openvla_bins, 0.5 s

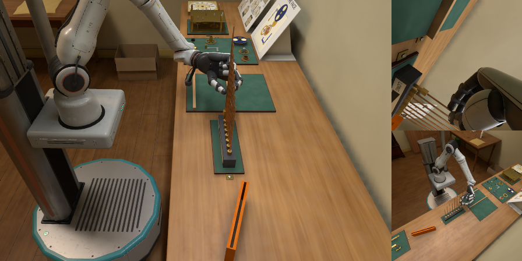R 108 -140 1029, 9 64 -76, 100 -4 9, 0, tips 21 57 176, 34 77 177, 8 77 178, -14 61 79, -31 60 72. Base. Camera 743, 1 -74 -67

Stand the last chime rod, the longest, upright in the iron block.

128 132 131 128 128 128 0 128 128 128 128 128 128 128 128 128 128 128 128 128 128 128 128 128 128
